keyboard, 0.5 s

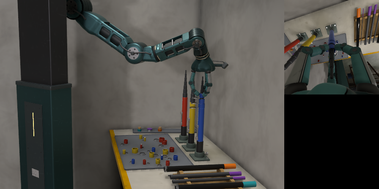R 259 255 1526, 0 100 0, -58 0 -81, 19, tips 0 -17 152, 16 9 152, -15 9 152. Base. Camera 548, 0 17 99, 100 -1 0

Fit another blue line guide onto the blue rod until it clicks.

> r4 z7 thumb 0 -5 1 index 5 4 1 middle -5 2 0
